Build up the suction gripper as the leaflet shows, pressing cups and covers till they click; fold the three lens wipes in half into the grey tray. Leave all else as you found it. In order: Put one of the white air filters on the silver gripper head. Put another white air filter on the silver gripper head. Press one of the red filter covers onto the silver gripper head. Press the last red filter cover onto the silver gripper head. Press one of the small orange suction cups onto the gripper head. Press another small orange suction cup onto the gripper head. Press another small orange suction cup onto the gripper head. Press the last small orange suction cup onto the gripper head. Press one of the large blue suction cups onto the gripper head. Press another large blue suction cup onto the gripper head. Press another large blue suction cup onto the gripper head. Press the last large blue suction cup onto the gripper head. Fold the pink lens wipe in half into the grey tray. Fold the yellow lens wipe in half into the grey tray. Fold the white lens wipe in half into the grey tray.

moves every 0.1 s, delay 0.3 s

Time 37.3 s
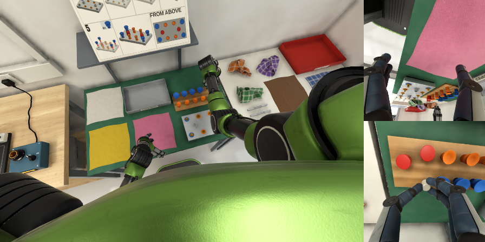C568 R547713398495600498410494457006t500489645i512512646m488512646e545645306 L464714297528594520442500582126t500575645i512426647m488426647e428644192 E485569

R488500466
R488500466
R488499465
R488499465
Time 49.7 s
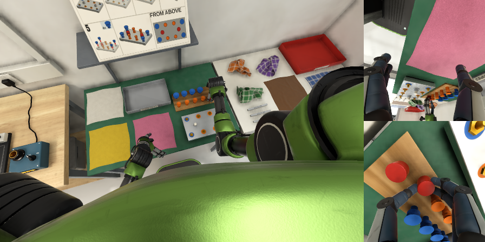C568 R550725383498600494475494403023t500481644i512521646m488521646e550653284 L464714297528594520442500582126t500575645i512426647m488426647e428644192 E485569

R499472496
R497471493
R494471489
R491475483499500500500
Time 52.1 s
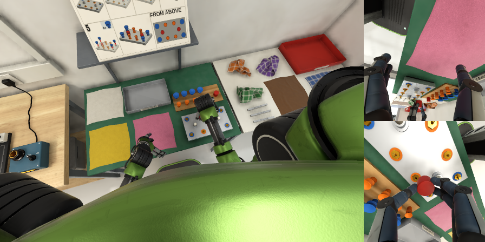C568 R528708342496599490475490404023t500480644i512520646m488521646e557655249 L464714297528594520442500582126t500575645i512426647m488426647e428644193 E485569

R495518491
R498515496
R500510499
hold
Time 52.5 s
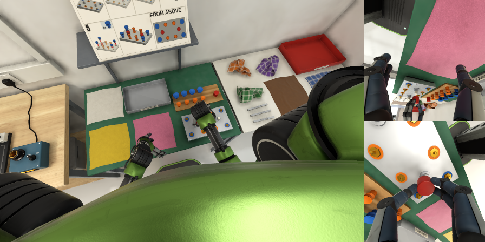C569 R530709329495599490475489404023t500480644i512520646m488521646e566651241 L470712293528594520443500582126t500575645i512426647m488426647e434642189 E485569

R500502500
hold
hold
hold
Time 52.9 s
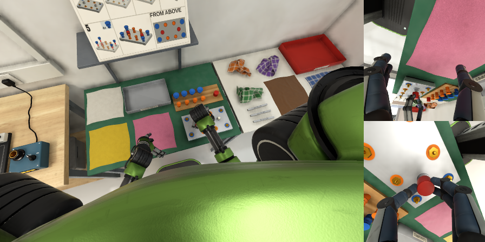C568 R523716332495599489475488404023t500480644i512520646m488521646e561653245 L464714297528594520442500582126t500575645i512426647m488426647e428644193 E485569

R499501499501500500500
R499502499503500499500
R499502499
hold
R500501500
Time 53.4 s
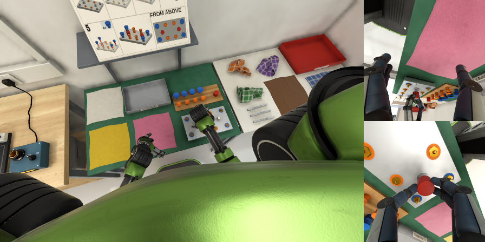C569 R529714328495599490475489404023t500480644i512520646m488521646e567651240 L470712293528594520443500582126t500575645i512426647m488426647e434642189 E485569

R500502500
R500503500
R500504499
R500504499
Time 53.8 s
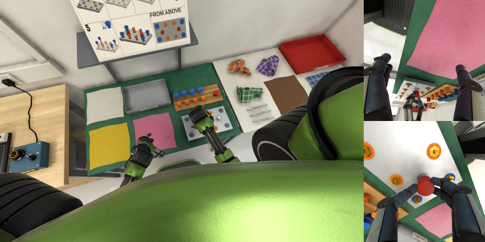C569 R529714328496600492474491404023t500480644i512520646m488521646e567651240 L470712293528594520443500582126t500575645i512426647m488426647e434642189 E485569

R500504499
R500504500
R500504500
R500503500
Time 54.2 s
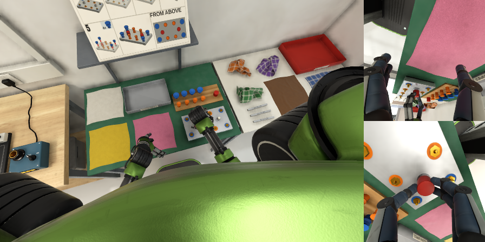C569 R529716328496600492474491404023t500480644i512520646m488521646e567651240 L470712293528594520443500582126t500575645i512426647m488426647e434642189 E485569

R500503500
hold
hold
hold
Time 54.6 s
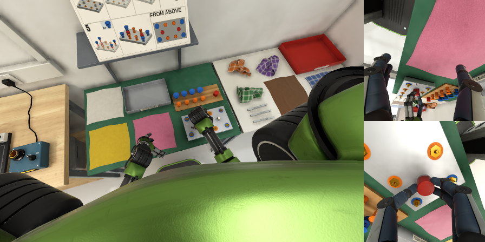C569 R529717328496600492474491404023t500480644i512520646m488521646e567651240 L470712293528594520443500582126t500575645i512426647m488426647e434642189 E485569

hold
R500502499
R500503499t500526488m500474488
R500504499
R500505499
hold
R500506500
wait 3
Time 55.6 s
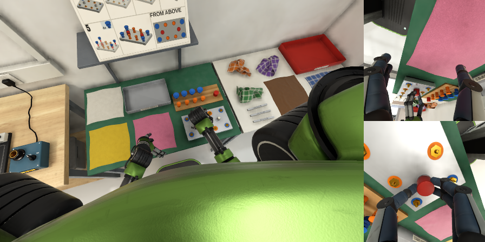C569 R528717328496600492475492404023t500480644i512520646m488520646e567651241 L470712294528594520443500582126t500575645i512426647m488426647e434642189 E485569

R500507499
hold
R501508499
R500508500
R500509500
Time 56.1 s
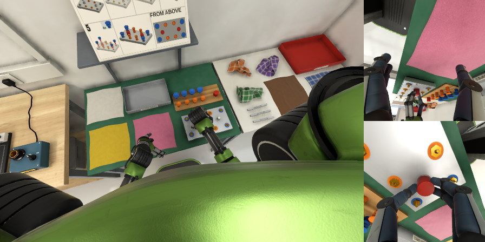C569 R528717328496600492475492404023t500480644i512520646m488520646e567651241 L470712294528594520443500582126t500575645i512426647m488426647e434642190 E485569

Rt500529486i500477491m500476491
R500509499
hold
R500509499
hold
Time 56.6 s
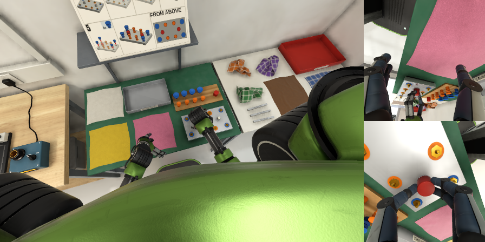C569 R529718329496600493475492404023t500481644i512521646m488521646e567651241 L470712294528594520443500582126t500575645i512426647m488426647e434642190 E485569

hold
R500508499
R500507499
R500505499
R500503499
R500501499
R500500499
R500499499
R500498499
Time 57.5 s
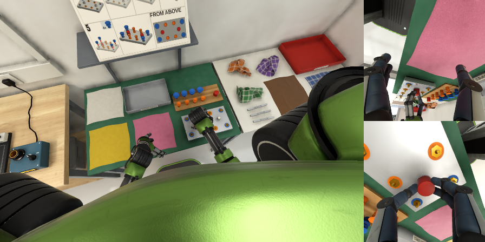C569 R529718329496600492475491404023t500481644i512521646m488521646e567651241 L469712294528594520443500582126t500575645i512426647m488426647e434642190 E485569

hold
hold
hold
Rt500515494i500488496m500487496
Rt500500499i500499500m500499500
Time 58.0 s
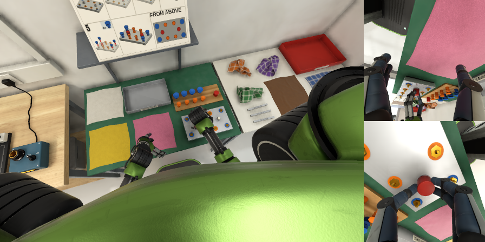C568 R522720332496600492475491404024t500480644i512521646m488522646e561653244 L464714297528594520442500582126t500575645i512426647m488426647e428644193 E485569

Rt500499500i500501500m500501500
Rt500498500i500503500m500503500
Rt500498500i500504500m500504500
Rt500493500i500507500m500507500
Rt500492501i500506500
hold
Rm500501500
hold
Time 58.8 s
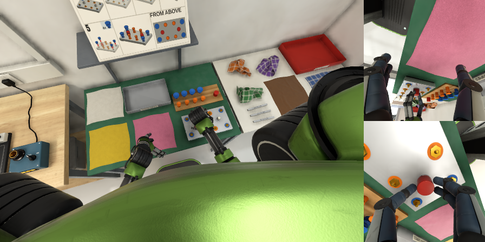C569 R529717328496600492475491404036t500474644i512527646m488528647e567651240 L470712293528594520443500582126t500575645i512426647m488426647e434642189 E485569

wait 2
R500497500
R500493500
R500487500
R501482501
R506482508500501500500
